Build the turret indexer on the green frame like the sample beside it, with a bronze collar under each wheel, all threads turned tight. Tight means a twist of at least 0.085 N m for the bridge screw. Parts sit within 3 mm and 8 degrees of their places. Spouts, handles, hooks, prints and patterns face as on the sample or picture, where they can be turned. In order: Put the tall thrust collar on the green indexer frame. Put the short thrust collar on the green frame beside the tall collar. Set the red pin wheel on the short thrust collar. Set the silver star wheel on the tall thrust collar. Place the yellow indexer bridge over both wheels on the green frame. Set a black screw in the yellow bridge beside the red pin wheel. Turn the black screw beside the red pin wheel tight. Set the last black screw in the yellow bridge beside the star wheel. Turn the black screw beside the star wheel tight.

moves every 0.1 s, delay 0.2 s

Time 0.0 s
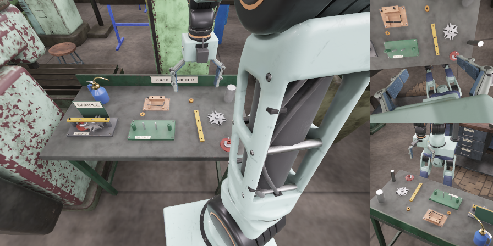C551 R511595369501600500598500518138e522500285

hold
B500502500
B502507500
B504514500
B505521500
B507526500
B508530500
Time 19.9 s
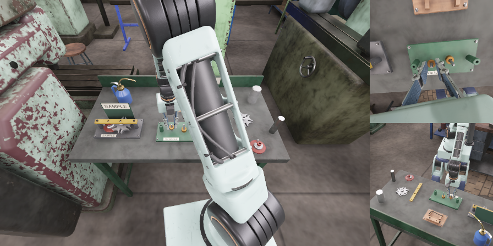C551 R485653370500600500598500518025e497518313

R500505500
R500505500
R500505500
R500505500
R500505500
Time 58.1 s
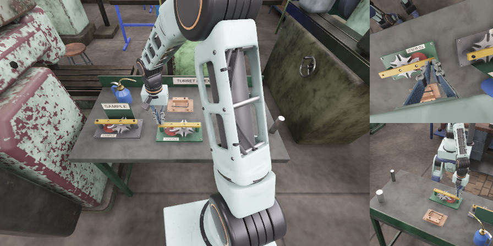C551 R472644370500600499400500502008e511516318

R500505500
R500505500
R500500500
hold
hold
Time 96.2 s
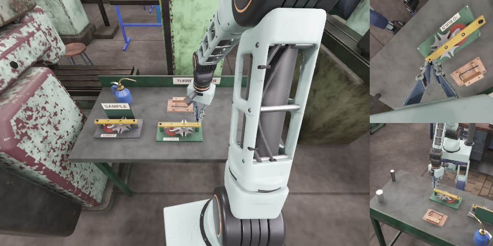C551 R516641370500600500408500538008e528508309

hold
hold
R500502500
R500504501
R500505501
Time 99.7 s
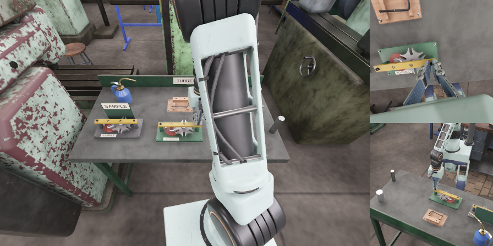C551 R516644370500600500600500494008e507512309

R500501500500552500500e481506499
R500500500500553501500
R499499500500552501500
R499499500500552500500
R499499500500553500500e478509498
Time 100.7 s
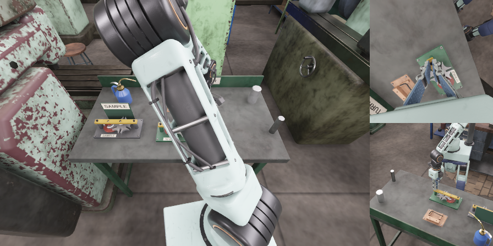C551 R516645370501600500457500410008e486520308

R499499500500530500500
R499499500500511500500
hold
hold
R500500500
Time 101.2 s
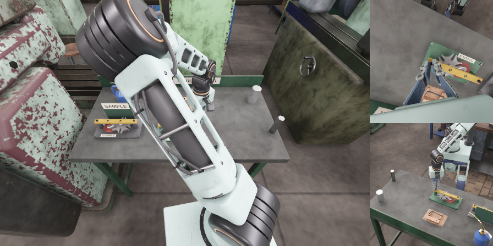C551 R516645370501600500420501439008e481524308

hold
hold
R500500500500500500500
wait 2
R500500500500499500500
hold
R500500500500500500510
R500500500500496500509
R500499500500488500500
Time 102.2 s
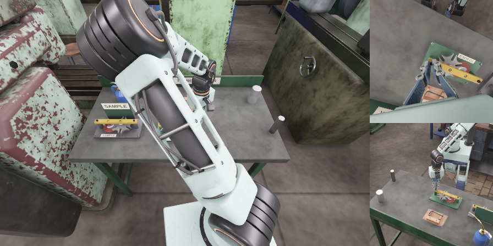C551 R516645370501600500421501439010e481524308

R501499500500474500500
R500500500500459500500
R500500500500451500500
R500500500500448500500
R500500500500448500500
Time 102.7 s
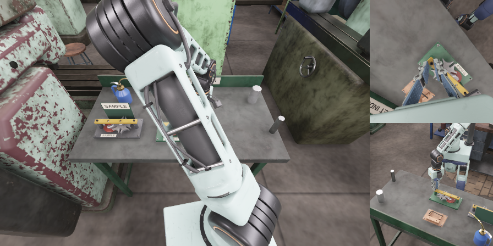C551 R516645370501600500466500406017e488519308

R500500500500449500500e518491501
R500500500500449500500
R500499500500448500500
R501499500500448500500
R500500500500448500500
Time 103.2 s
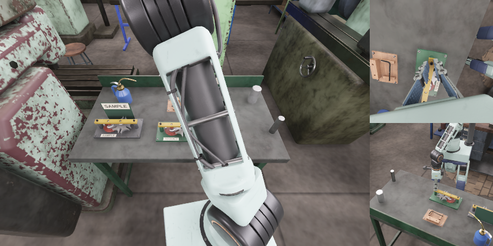C551 R517645370500600500560500420017e499514309

R500500500500448500500
R500500500500448500500e515496501
R500500500500449500500
R499500500500448500500
R500500500500449500500
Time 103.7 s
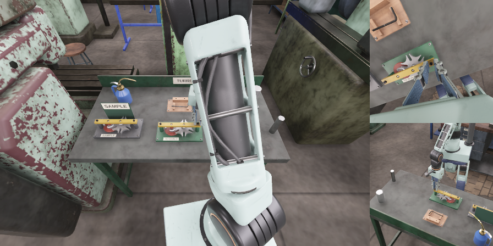C551 R517645370500600500600500505017e508511310

R500500500500448500500
R500499500500448500500
R500500500500448500500
R500500500500448500500e511499502
R500500500500449500500
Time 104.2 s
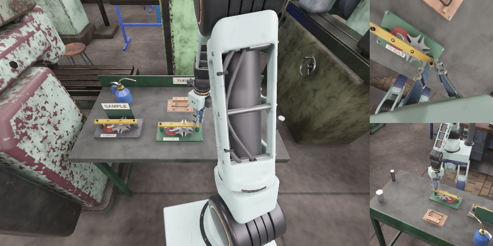C551 R516645370500600500551500586017e517510311

R500500499500448500500
R501500500500447500500
R500500500500448500500
R500500500500449500500
R500500500500449500500
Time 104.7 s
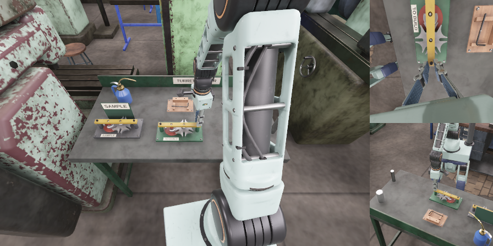C551 R516645370500600499457501590017e523510312

R500500500500447500500
R500500500500461500500e507500500
R500500500500483500500
hold
R500500500
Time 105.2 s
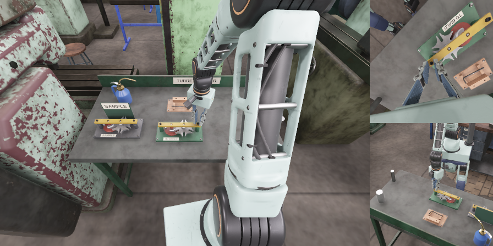C551 R516644370501600499408501538017e528510312

R500500500500500500483
R500500500500505500500
R500500500500512500500
R500500500500526500500
R501500500500541500500
R500500500500550500500
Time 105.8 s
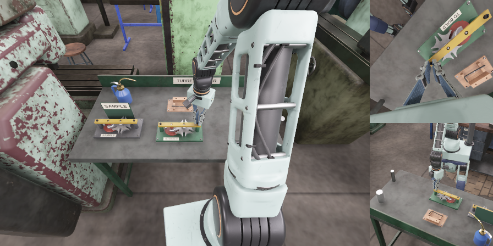C551 R516645370501600499417501556009e527510312

R500500500500552500500
R500500500500552500500
R500500500500552500500e485500498
R500501500500552500500
R500501500501552500500
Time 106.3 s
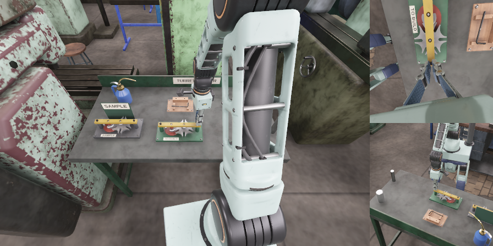C551 R516645370500600499498501600008e520510311

R500501500501552500500
R500501500501553500500
R500501500500553500500
R500501500500552500500e483503499
R500501500500552500500
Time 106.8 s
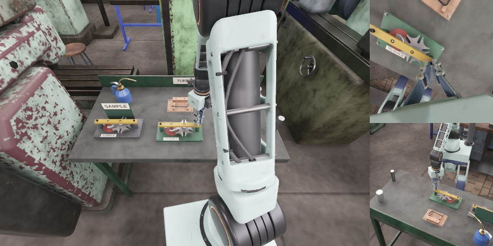C551 R516645370500600500582500557008e513511310

R500501500500552500500
R500501500500552501500
R500501500500551501500
R500502500499551500500e480507500
R500502501499553500500
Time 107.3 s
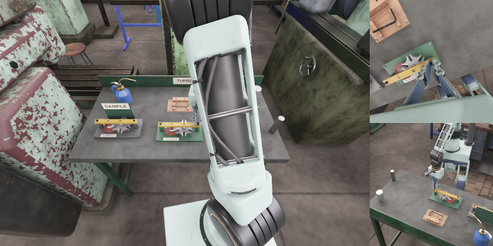C551 R516645370500600501593501464008e505512309

R500502500500552500500
R500502500500552500500
R500502500500553500500
R501502500500553500500e478511500
R501502500500552501500
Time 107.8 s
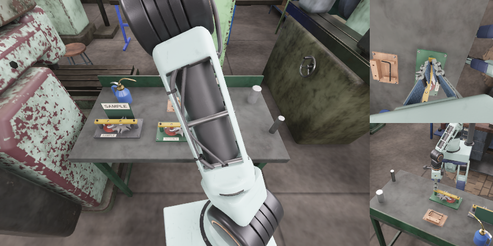C551 R516645370501600501521501402008e494516308

R501502500500552500500
R500502500500552500500
R500502500500553500500e476517500
R500502500500539500500
R500502500500518500500
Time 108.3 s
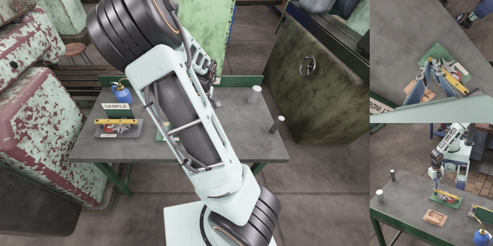C551 R516645370500600500431501427008e483523308

hold
hold
R500500500500500500500
hold
hold
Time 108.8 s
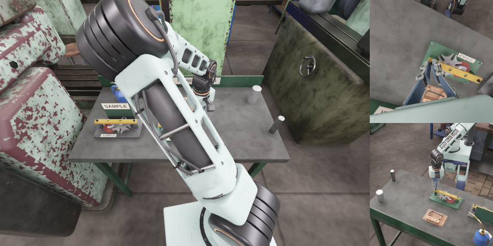C551 R516645370500600501420501440008e481524307

hold
R500501500499492500510
R500502500499482500509
R500502500500467500500
R500503500500454500500
R500503500500448500500
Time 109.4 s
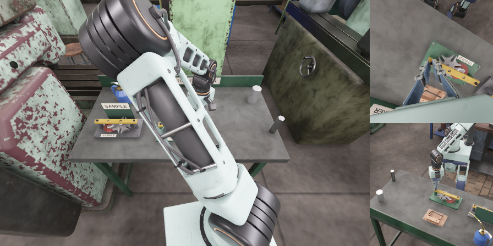C551 R517645371500600500433500426016e484522308

R500502500500447500500
R500502499500447500500
R500502499500447500500e518492501
R501502499500447500500
R501502500500447500500
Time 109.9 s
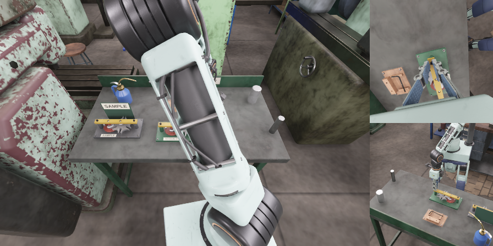C551 R516645371500600500521500402016e495516309

R501502500500447500500
R500502500500447500500
R500501500500446500500
R500501501500447500500
R500501501501448500500
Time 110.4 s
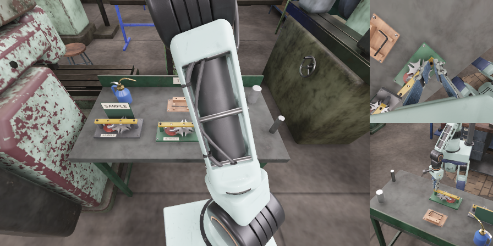C551 R516645370500600500593500464016e505512310

R500502500501447500500e514497502
R500502500500446500500
R500500500500447500500
R500499500500448500500
R500500500500448500500
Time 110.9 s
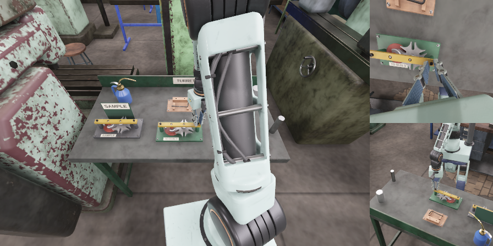C551 R516645370499600500576501566017e514511311

R500500500500448500500
R500500500500448500500
R500500500501447500500
R500500500501447500500e510499501
R501500499500449500500
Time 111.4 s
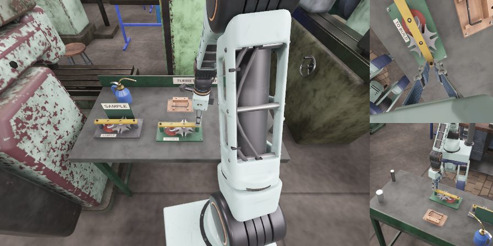C551 R516645370500600499497501600017e522510312

R500500500500448499500
R500500500500448500500
R500500500500451500500
R500500500500471500500
R500501500500489500500
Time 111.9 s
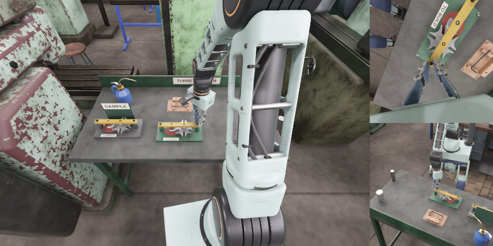C551 R517645370500600499416501554017e528510313

hold
hold
R500500500500509500483
R500500500500519500500
R500500500500533500500
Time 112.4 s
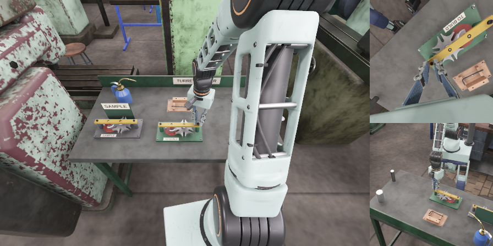C551 R517645370500600499408501539017e528510313

R500499500500545500500
R500499500500551500500
R500499500500552500500e484500497
R500499500500552500500
R500499500500553500500
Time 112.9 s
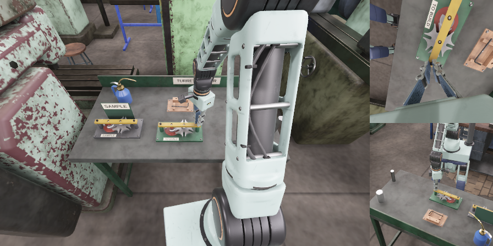C551 R516645370500600499458501591009e522510312

R500499500500553500500
R500499500500551500500
R500499500500551500500
R500499500500551501500
R500499500500552501500e484502498
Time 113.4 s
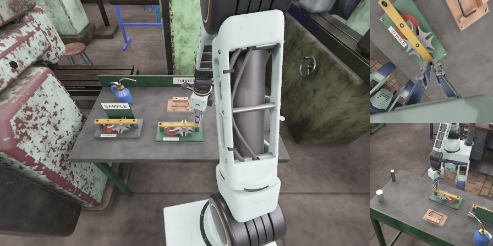C551 R516645370500600500553500585009e515511311

R500499500500553500500
R500499500500552500500
R500499500500552501500
R500500500500553501500
R500500500500553500500
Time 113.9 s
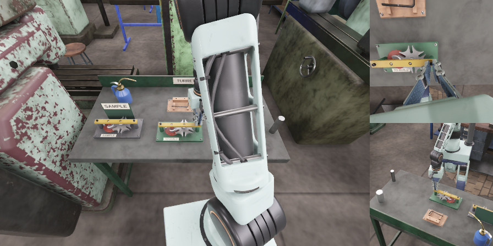C551 R516645370500600500600500504009e507512310

R500500500500553501500
R500500500500552501500
R500500500500552500500e479508499
R500500500500552500500
R500500500500552500500
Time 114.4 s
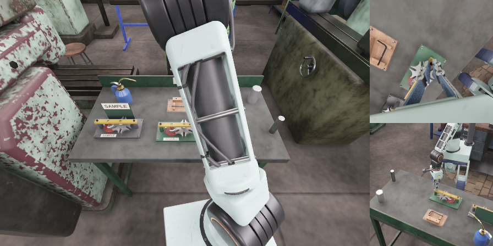C551 R516646370500600501559500419009e497515309

R500500500500552500500
R500500500500553501500e478513499
R500500500500552501500
R500500500500552500500
R500500500499549500500
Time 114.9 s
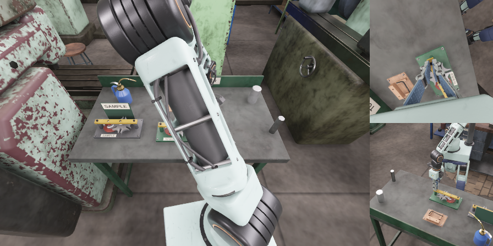C551 R516645370500600501466501406009e486521308

R500500500500531500500
R500500500500511500500
hold
hold
R500500500500492500510
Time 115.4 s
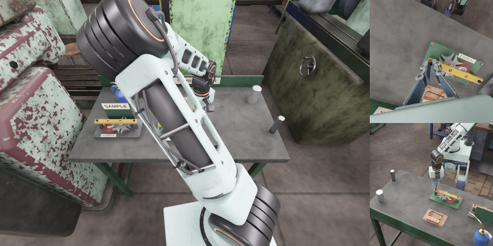C551 R516645370501600500421501439009e481524308

R500500500500482500508
R500500500500467500500
R501500500500455500500
R501499500500449500500e518489501
R500500500500448500500
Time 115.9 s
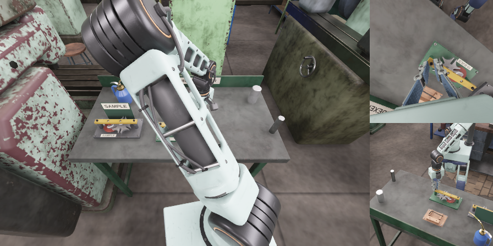C551 R516645370501600500447501415017e487520308

R499500500500448500500
R500500500500447500500
R501499500501448500500
R500500500501449500500
R500500500500449500500
